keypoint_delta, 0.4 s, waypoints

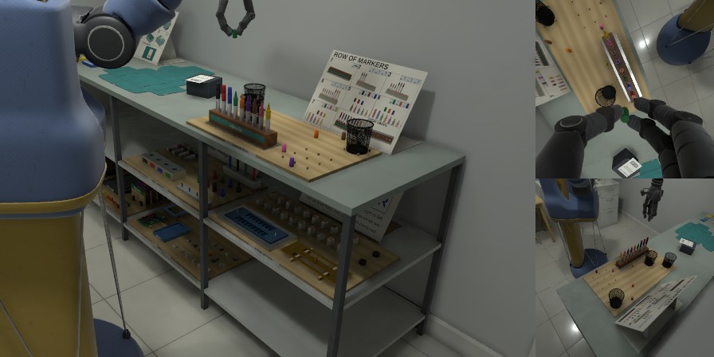R -96 297 1777, 0 100 1, -97 0 -25, 10, tips 0 -13 176, 15 24 178, -15 14 179. Base. Camera 1462, 2 43 90, 100 -4 0

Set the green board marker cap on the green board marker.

R513637469488500504514500493t500506498i500500500m500491497 B500500500
